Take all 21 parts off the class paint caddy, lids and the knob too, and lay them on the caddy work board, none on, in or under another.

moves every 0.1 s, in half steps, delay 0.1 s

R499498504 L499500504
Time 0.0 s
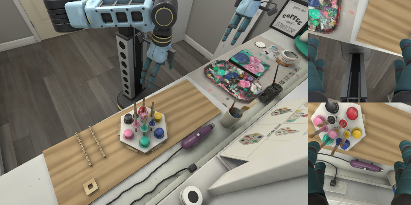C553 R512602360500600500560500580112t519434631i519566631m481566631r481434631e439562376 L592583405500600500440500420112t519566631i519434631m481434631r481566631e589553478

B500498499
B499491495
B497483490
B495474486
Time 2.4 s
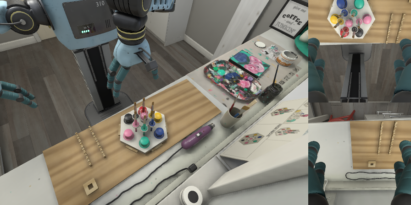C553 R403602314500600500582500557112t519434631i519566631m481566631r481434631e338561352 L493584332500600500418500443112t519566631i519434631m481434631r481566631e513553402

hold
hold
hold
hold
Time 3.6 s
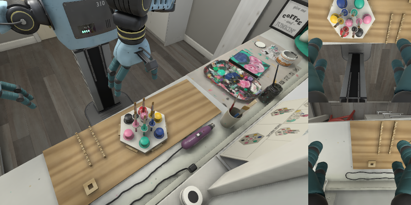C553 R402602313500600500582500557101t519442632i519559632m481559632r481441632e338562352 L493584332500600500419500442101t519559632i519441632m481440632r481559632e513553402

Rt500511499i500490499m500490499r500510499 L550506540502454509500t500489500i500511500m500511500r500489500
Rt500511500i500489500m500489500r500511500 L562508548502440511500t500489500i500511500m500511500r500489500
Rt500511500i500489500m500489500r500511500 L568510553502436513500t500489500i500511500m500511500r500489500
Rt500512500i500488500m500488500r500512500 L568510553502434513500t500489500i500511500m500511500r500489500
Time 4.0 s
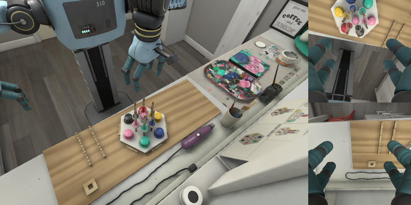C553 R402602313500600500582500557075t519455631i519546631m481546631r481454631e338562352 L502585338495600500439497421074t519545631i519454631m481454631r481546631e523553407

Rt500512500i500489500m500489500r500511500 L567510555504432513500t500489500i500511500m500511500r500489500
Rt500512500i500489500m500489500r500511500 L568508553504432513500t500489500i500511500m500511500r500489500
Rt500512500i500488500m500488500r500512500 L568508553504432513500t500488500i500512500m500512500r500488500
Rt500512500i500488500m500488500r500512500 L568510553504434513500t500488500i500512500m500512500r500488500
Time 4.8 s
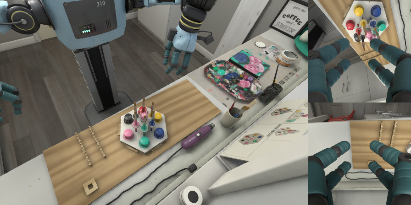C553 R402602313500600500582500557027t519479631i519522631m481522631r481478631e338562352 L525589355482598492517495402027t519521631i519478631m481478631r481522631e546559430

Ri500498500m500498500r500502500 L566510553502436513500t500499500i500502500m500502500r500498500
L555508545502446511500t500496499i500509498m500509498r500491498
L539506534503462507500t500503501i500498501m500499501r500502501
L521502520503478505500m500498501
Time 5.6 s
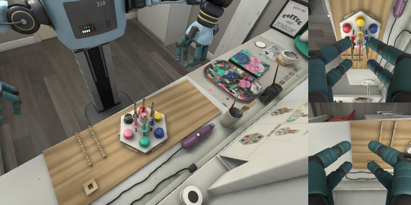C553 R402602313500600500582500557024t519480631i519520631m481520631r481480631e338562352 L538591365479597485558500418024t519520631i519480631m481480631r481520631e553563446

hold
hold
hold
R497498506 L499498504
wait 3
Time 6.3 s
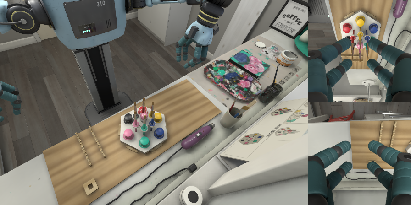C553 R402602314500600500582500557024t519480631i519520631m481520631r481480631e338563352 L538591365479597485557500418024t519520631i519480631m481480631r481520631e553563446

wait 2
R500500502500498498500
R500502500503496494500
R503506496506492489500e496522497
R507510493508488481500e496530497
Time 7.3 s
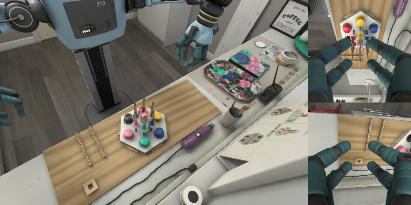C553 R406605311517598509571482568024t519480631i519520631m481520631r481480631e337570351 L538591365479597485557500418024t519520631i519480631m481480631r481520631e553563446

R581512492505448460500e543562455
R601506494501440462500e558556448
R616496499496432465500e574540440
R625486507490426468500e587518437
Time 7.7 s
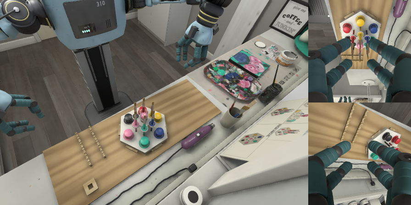C553 R421607310534592521539466585024t519480631i519520631m481520631r481480631e344582344 L538591365479597485557500418024t519520631i519480631m481480631r481520631e553563446

R630476514483424472500e593490438
R627466519477426480500e598474443
R616460519472428487500e597454451
R604456519469432492500e592438462 Le500500500
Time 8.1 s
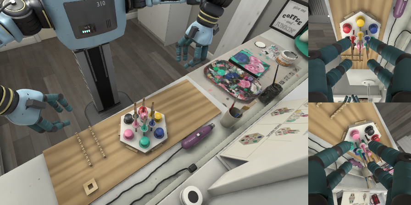C553 R444603312536589530491472595024t519480631i519520631m481520631r481480631e360582333 L538591365479597486557500418024t519520631i519480631m481480631r481520631e553563446

R589456516466440496500e582426474
R571456513467448500500e570426484 Le498496500
R553460508469458502500e558428494
R538464503473466503500e545438500
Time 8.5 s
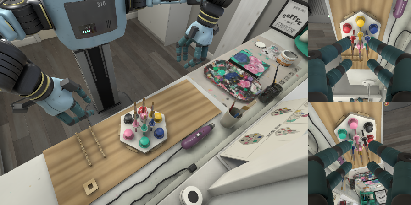C553 R459596314527593524456489589024t519480631i519520631m481520631r481480631e375571328 L538591365479597486557500418024t519520631i519480631m481480631r481520631e553563446

R526472501477474504500e536452503
R516478499483484503500e526468503
Re514480503
hold
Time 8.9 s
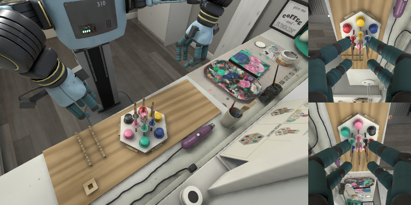C553 R464591313521596516443499582024t519480631i519520631m481520631r481480631e382561328 L538591365479597485557500418024t519520631i519480631m481480631r481520631e553562446

R500498502
hold
hold
R498502502 L500504502
R498514502500498500500e504516499 L500514502e500516498
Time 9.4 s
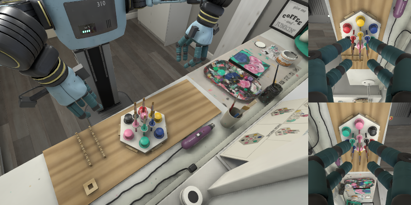C553 R464591313521597515443500582024t519480631i519520631m481520631r481480631e382560328 L538591365479597485557500418024t519520631i519480631m481480631r481520631e553562446

R498530502e504532499 L500530502e500530498
R500546502e502546498 L500546502e500544498
R500554502e500548498 L500554502e500548500
R500550502e500546500 L498548502e500546498
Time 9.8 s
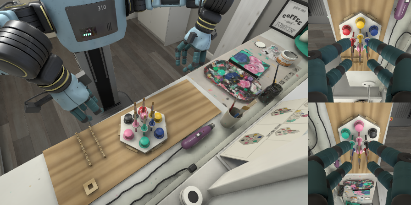C553 R464597313521597515443500582024t519480631i519520631m481520631r481480631e382565328 L538597365479597485557500418024t519520631i519480631m481480631r481520631e553566446

R497546504e502544500 L497544504e500546498
R497542504e502546500 L497542504e498546498
R497544504e504550501 L497546504e498548498
R500550502e504554499 L500550502e499552496
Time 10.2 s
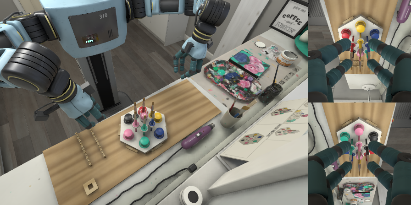C553 R464605313521597515443500582024t519480631i519520631m481520631r481480631e382573328 L538605365479597485557500418024t519520631i519480631m481480631r481520631e553574446

R500550502e504552499 L500548500e499552496
R500548502e502550500 L500548502e499550496
R498546502e504550501 L498546502e499550496
R498538502e506548501 L497540504e499548496
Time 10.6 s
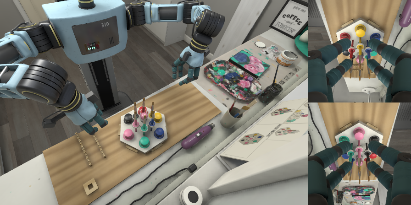C553 R464614313521597515443500582024t519480631i519520631m481520631r481480631e382582328 L538614365479597485557500418024t519520631i519480631m481480631r481520631e553583446

R498526502e506534501 L498526502e499536494
hold
hold
hold
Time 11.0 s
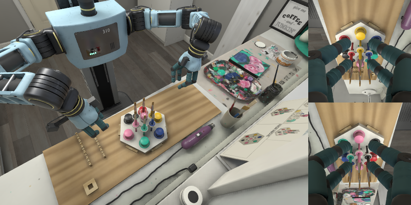C553 R464619313521597515443500582024t519480631i519520631m481520631r481480631e382588328 L538618365479597485557500418024t519520631i519480631m481480631r481520631e553590446

R505508507506502491500 L494508499492500509500
R512516510514502478500 L487516492484500519500
R525532519528500460500 L476532485472500540500
R532542524539500444500 L466542477462500554500
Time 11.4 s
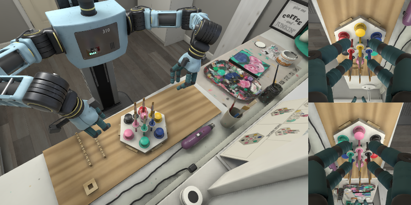C553 R465620315528594520443500582024t519480631i519520631m481520631r481480631e381590328 L536620364472594480557500418024t519520631i519480631m481480631r481520631e554592447

R539552530544500435500 L460552474454500565500
R541554530548502429500 L458554472450500570500
R541554530550502428500 L458554472450500572500
R543556530550502428500 L459556470450498572500
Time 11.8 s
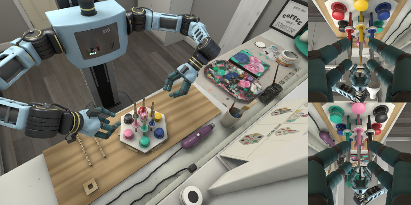C553 R473629320560568542442500582024t519480631i519520631m481520631r481480631e373602328 L528629359440568459556500417024t519520631i519480631m481480631r481520631e556604456

R543558530550502428500 L459556468450498572500
R545558531550502430500 L459558468450498570500
R547552531544504439500 L456552465456496561500
R551542534536504450500 L452542465464496550500
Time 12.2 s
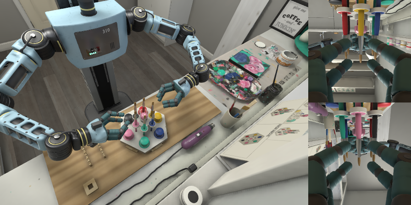C553 R482638326579523557442500581024t519480631i519520631m481520631r481480631e370618330 L520638352419523446556500417024t519520631i519480631m481480631r481520631e555620459

R548526535522504467500 L449526466476496532500e477558469
R543512534 L454512471
R528504523 L469504482495498505500
L485500493500500502500
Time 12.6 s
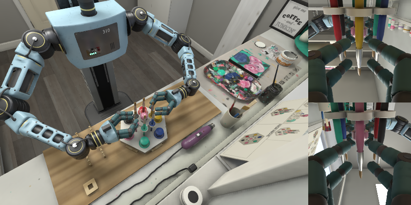C553 R491641331582501557443500582024t519480631i519520631m481520631r481480631e376631333 L512642346418501443557500418024t519520631i519480631m481480631r481520631e551631454

hold
R500500502500500498500
hold
hold
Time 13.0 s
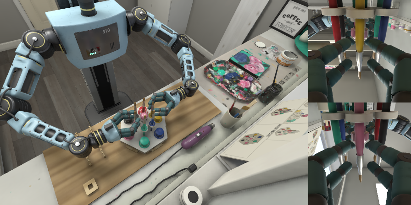C553 R492642332582500557443500582024t519480631i519520631m481520631r481480631e377632333 L511642346418500443557500418024t519520631i519480631m481480631r481520631e550632453

R498496502t500506500i500494500m500494500r500506500 Lt500495500i500504500m500505500r500495500
R498494502
Rt500506500i500494500m500494500r500506500 Lt500495500i500504500m500505500r500494500
Rt500506500i500494500m500494500r500506500 Lt500495500i500504500m500505500r500494500
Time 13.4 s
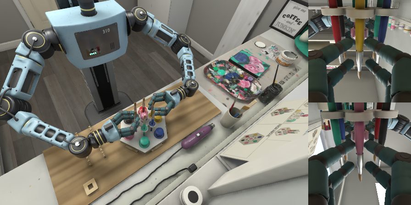C553 R492641332582500557443500582014t519485631i519516631m481516631r481484631e377632333 L511642346418500443557500418017t519516631i519483631m481484631r481516631e550632453

Rt500506500i500494500m500494500r500506500 Lt500495500i500504500m500505500r500495500
R498494500t500506500i500494500m500494500r500506500e503490496 L498492502t500495500i500504500m500505500r500494500
R498464502t500502499i500497499m500497499r500503499 L498460502t500495500i500504500m500501500r500494500
R498426502t500505497i500492496m500492496r500507496 L500424502t500500499i500502500m500500499r500500499
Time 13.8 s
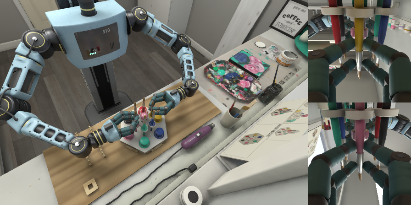C553 R492640332582500557443500582007t519489632i519513632m481512632r481488632e377631333 L511641346418500443557500418008t519511632i519486631m481487632r481512632e550632453

R500388502t500506497i500490495m500490495r500509496 L499388504t500497498i500505498m500507497r500494497
R500366502t500506497 L499368504t500495497i500509496m500512495r500491495
R496360501500500502500 L501360504t500494498m500511496r500491496
R490372498501502504500m500492497 L507370507504496501500i500507497
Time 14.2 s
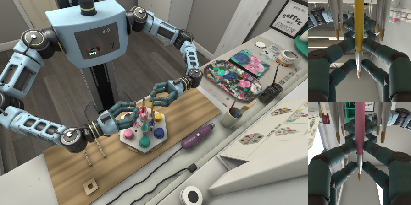C553 R492621332582500557443500582006t519489631i519512631m481511631r481489631e375624330 L511622346418501442558500418007t519511631i519488631m481488631r481511631e553625454

R471418482503512517500 L524416523517486497500m500509497
R447472466506524532500 L548472537534476494500
R424526451509536548500 L571528554548466491500
R409560443512542559500 L586562563559458490500
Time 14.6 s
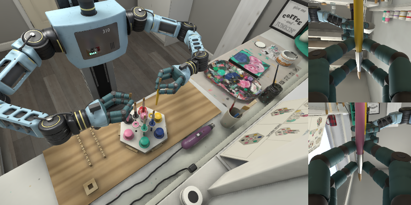C553 R486609328587510549452491587006t519489631i519512631m481511631r481489631e370614330 L517609350424511435565509425007t519510631i519487631m481488631r481511631e555615459

R404580436510546565500 L593580568563454489500
R402586433512546567500 L595586568565454488500
R403588431512548567500 L598588567567454488500
R403588431512548567500 L598588567567452488500
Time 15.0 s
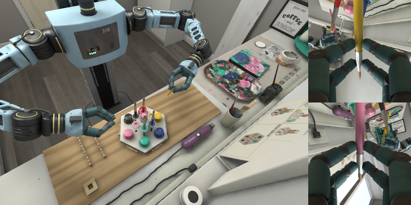C553 R469624316587542526485471595006t519489631i519512631m481511631r481489631e354607336 L534624361445541427584528453007t519510631i519487631m481488631r481511631e555608476

R405588432510548567500 L598588565570452486500
R405588432510546569500 L598588565570452486500
R405590430512546569500 L598588565570452486500
R405590430512548569500 L598590565568452486500
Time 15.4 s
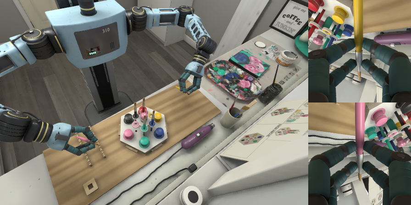C553 R452640303569572507525467591006t519489631i519512631m481511631r481489631e349604340 L552640373469573438594533492007t519510631i519487631m481488631r481511631e553605481

R407590430512548569500 L598590563570452486500
R409590430511548571500e542494471 L596590562570452486500e510502469
R409592430511548571500 L597592560570452486500e513502439
R411590433510546569500 L595590560568454486500e513502429
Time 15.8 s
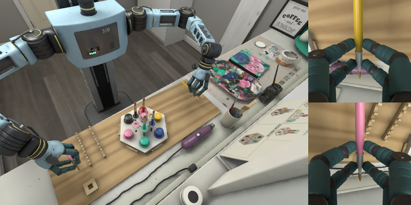C553 R435657290535594499562478575006t519489631i519512631m481511631r481489631e353604337 L570657384489594467592522532007t519510631i519487631m481488631r481511631e555605478

R423584443508538558500 L578584549557462488500
R442576459506528544500 L558576539545472490500
R466560477503518527500 L532560524526484493500
R483544491 L514544513
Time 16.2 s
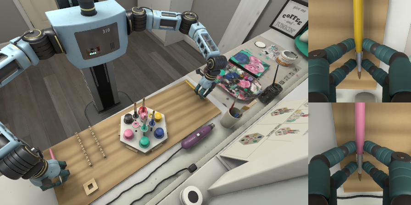C553 R421672281504600500581497559006t519489631i519512631m481511631r481489631e362605332 L584672393499600497583503555007t519510631i519487631m481488631r481511631e556606467

R496524499 L501524504505498497500
hold
hold
hold
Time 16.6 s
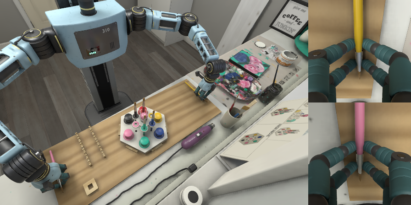C553 R420675280500600500583500556006t519489631i519512631m481511631r481489631e364606331 L585675394501600500582500557007t519510631i519487631m481488631r481511631e556607464

R500508502t500503499i500496498m500496498r500504498 Lt500498499i500504498m500505498r500496498
R500506502t500500501i500500501m500500501r500499500 Lt500499500i500499500m500500501r500499500
Rt500498500i500502500m500502500r500498500 Lt500502500i500498500m500498500r500502500
R500502502t500495500i500504500m500504500r500496500 L498500500t500505500i500496500m500495500r500504500
R502486502t500491500i500509500m500509500r500492500 L496476497500502502500t500510500i500492500m500491500r500509500
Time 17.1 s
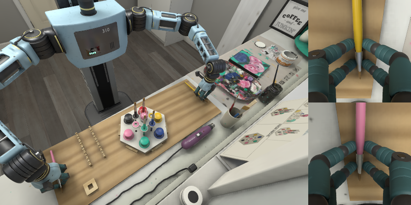C553 R420675280500600500583500556008t519489631i519513631m481512631r481487631e365606331 L585675394501600500582499557009t519511631i519486631m481488631r481512631e556607464

R505466507498496498500t500490500i500510500m500510500r500491500 L491448494495506503500t500510500i500491500m500490500r500510500
R518442522495488485500t500495500i500505500m500507500r500494500 L471432478479518506500t500506500i500496500m500495500r500506500
R535432543491480470500i500501500m500502500r500498500 L448436464461530511500t500501500i500500501m500499500r500502500
R556440563488470455500t500501500 L429448446448542517500
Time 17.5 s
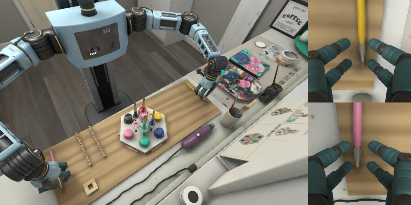C553 R422670281503600499581499558026t519479631i519521631m481521631r481480631e362605332 L583669392499600496584503554026t519521631i519478631m481479631r481520631e556606466

R571452576486462445500m500499500 L420458437441550520500i500501500
R579462582485458438500 L417466432438552519500i500501500
R582466584484458434500 L415468430433554520500
R582466584484458434500 L413468429433554520500
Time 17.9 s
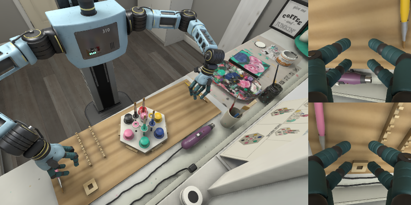C553 R433661292533594494564483574024t519480631i519520631m481521631r481479631e351605338 L570660381484593466594525524024t519520631i519480631m481480631r481520631e555606473

R582466584484456434500 L415468430433552520500
R582468584484456434500 L416470428433552522500
R584470585484456432500 L418470428433552522500
R584470583482456432500 L416470426431552522500e502540447
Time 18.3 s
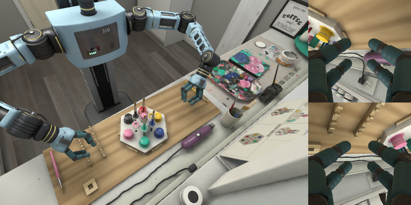C553 R449655307567574498533472590024t519480631i519520631m481520631r481479631e345606343 L554655368459571443591537481024t519520631i519480631m481480631r481520631e555610473

R582470582482456432500 L416470426431552520500
R583470580482458434500e528528479 L416472426433552520500
R585470579484458434500e544540469 L414472425433552520500
R587470579482458434500 L414472423433552522500
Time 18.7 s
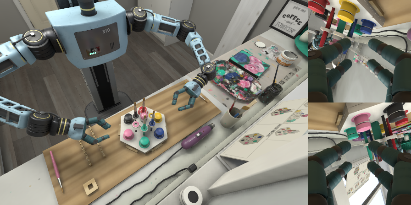C553 R464649322589543514497476597024t519480631i519520631m481520631r481479631e346609342 L539649355432540439573532439024t519520631i519480631m481480631r481520631e555618462

R588470577484460434500 L414472423435550521500
R585474570486468443500 L413474429442544518500
R580478562490476453500 L414480439454534516500
R566486549493486472500 L425486456472522511500
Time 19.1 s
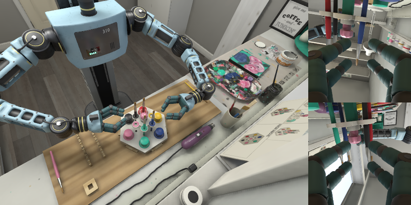C553 R480643336593511534467493594024t519480631i519520631m481520631r481479631e356620337 L524643342412510454547510412024t519520631i519480631m481480631r481520631e548628439

R551492534497492485500 L440492471485510505500
R531498520 L464496487
L482498497
hold
